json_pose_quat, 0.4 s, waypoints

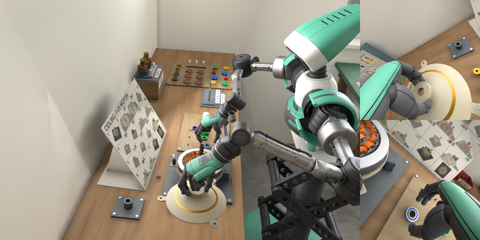R 439 -23 36, 0 0 -100, 100 1 0, 48, tips 15 15 124, 23 78 125, 6 78 125, -10 40 66, -21 40 59. L 465 503 220, 0 1 -100, -97 -24 0, 39, tips 15 -20 124, 24 -73 126, 6 -74 125, -10 -43 56, -22 -42 51. Base. Camera 456 1283 926, 7 -85 -52, -99 -10 3
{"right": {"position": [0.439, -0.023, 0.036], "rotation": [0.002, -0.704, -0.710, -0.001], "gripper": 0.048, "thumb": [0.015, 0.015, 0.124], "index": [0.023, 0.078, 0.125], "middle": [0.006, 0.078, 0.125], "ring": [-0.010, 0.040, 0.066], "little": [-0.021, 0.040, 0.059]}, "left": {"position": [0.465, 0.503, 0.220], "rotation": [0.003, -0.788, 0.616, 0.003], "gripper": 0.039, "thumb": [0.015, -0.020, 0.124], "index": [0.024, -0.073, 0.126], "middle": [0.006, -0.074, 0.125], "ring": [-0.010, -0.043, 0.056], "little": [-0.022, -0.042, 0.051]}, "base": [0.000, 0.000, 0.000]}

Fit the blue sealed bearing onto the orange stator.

{"right": {"position": [0.439, -0.023, 0.009], "thumb": [0.015, 0.016, 0.124], "ring": [-0.010, 0.041, 0.065]}, "left": {"position": [0.465, 0.503, 0.222], "gripper": 0.023, "thumb": [0.016, -0.041, 0.120], "index": [0.022, -0.063, 0.123], "middle": [0.006, -0.062, 0.122]}}
